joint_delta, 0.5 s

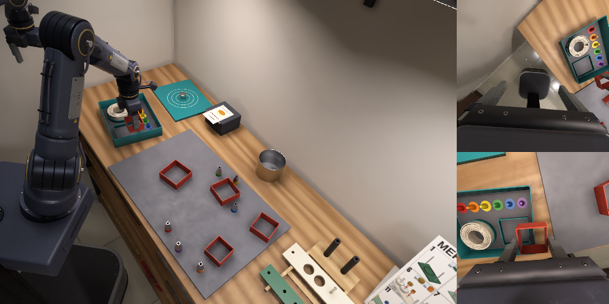R joints -21 30 -35 106 -4 46 47, 439 -273 980, -1 0 -100, -81 -58 1, 58. L joints -29 31 0 79 -18 81 33, 472 57 1154, 0 0 -100, 0 -100 0, 110. Torso joints 574. Base. Camera -399 -638 1791, 68 -1 -73, 11 -99 12

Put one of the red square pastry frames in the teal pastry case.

R486593536438536488545496 L500499500501500500500500 B500500500
